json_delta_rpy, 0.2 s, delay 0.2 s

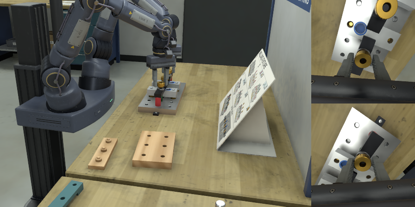R 432 -9 107, 0 0 -100, -77 -64 0, 38. L 422 188 107, 0 0 -100, -94 -33 0, 38. Base. Camera 741 -1312 559, -23 90 -38, 97 25 1

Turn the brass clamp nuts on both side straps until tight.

{"right": {"position": {"x": 0.0, "y": -0.8, "z": 0.3}, "rotation": {"roll": 0.1, "pitch": 0.0, "yaw": 23.8}}, "left": {"position": {"x": 0.0, "y": -0.1, "z": 0.2}, "rotation": {"roll": 0.1, "pitch": 0.0, "yaw": 23.7}}}
